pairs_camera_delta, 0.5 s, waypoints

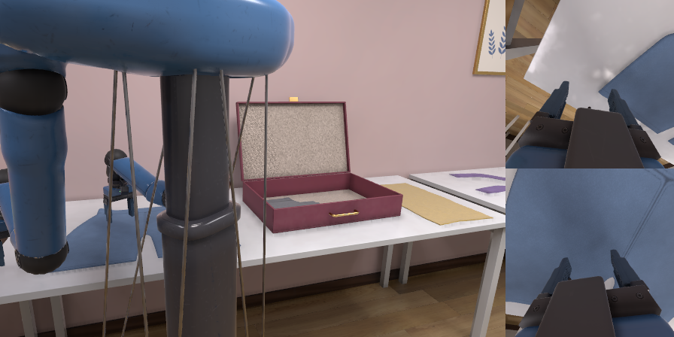R -503 180 1285, -4 96 29, 69 -18 70, 76. L -681 253 985, -2 97 25, 69 -17 70, 76. Base. Camera 566, 2 -97 -25

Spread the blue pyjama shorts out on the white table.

R: position x=-58 y=-15 z=+72 rotation rx=+4.3 ry=+11.0 rz=+6.5 grip=-13 | L: position x=+28 y=+2 z=+18 rotation rx=+0.2 ry=+11.9 rz=+3.0 grip=-13 | base forward=+0 left=+0 turn_left=+0.0
